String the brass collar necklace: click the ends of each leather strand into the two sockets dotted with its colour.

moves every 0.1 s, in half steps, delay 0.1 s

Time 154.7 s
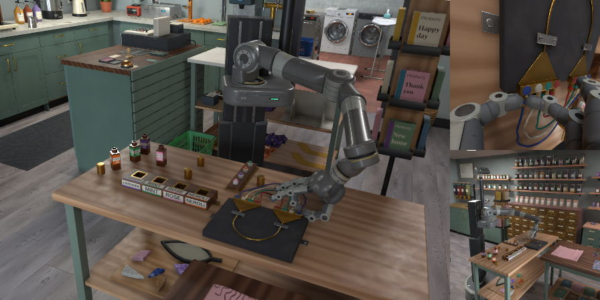C525 R569675520451585519421447530003t500485659i530595676m500511660r470597676e607593603

R498502501
R497502497502502499500
hold
hold
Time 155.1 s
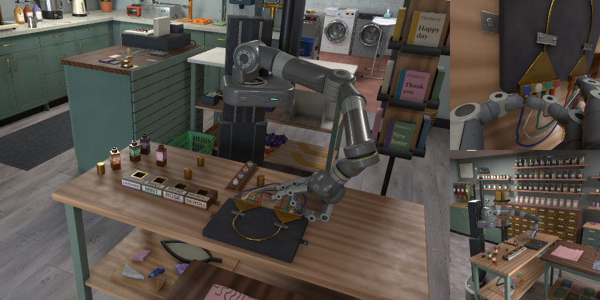C525 R569675520451585519421447530003t500485659i530595676m500511660r470597676e607593603

Rt500514491m500480487r500499500
R498500499t500505497m500492496
R502494499t500499500m500501500r500501500
R506488500r500501500
R510480499t500498500m500502500
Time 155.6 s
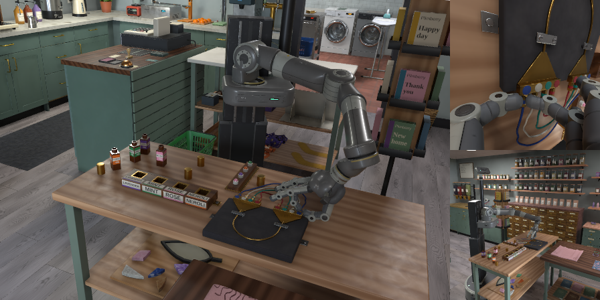C525 R569675520451585519421447531003t500484659i530595676m500511661r470597676e607593603

R514472498t500499500i500502499r500501499
R519454495t500492500i500515491m500509500r500514492
R523434492t500485499i500521488m500517499r500517490
R523420492t500485500i500522485m500517500r500516490e501460498
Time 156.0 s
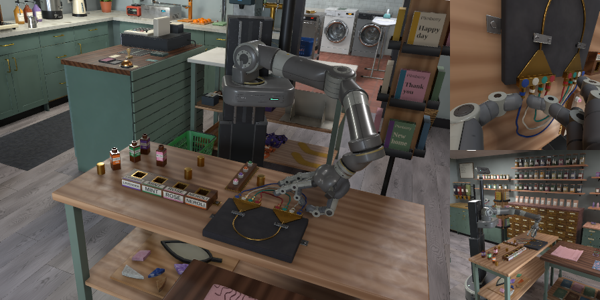C525 R572668520451585519421447530008t500482659i530598675m500514661r470600674e607589603

R521414492t500489500i500516489m500512500r500512491e499462496
R521416492t500494500i500506494r500510492e495454497
R518424491i500505496r500509493e492456494
R511446495i500505496r500506495
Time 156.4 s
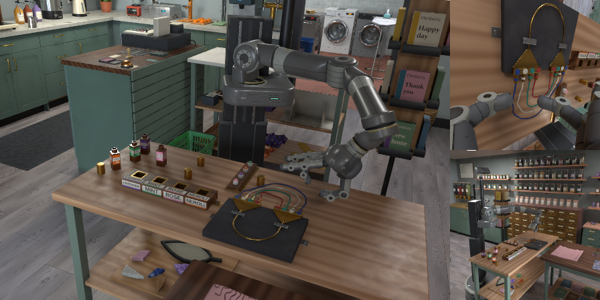C525 R577650518451585519421447531039t500468658i530618663m500530660r470618662e607579602

R507464496i500504497
R502488499i500505496r500501499
hold
Rt500501500
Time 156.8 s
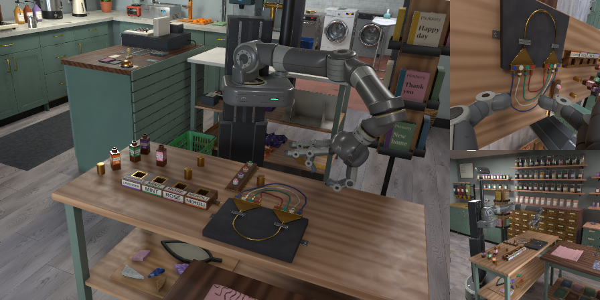C525 R579641517451585519421447531041t500467658i530622659m500531660r470624658e606574602

Ri500502498
Rr500502498
hold
Ri500503497
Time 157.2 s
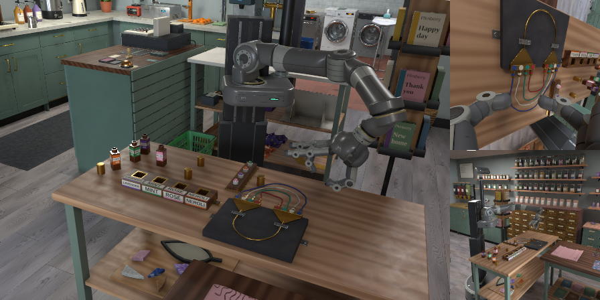C525 R579641517451585519421447530040t500467658i530623659m500531660r470623658e606575601

hold
hold
hold
hold
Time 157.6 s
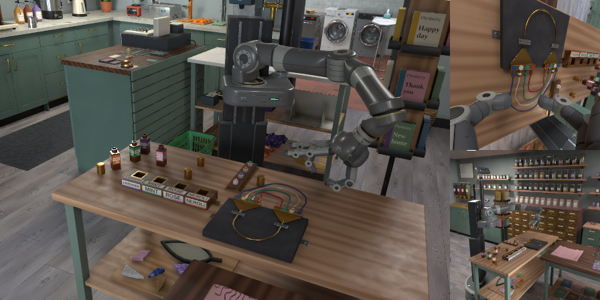C525 R579641517451585519421447530040t500467658i530622659m500531660r470623659e606575601

done
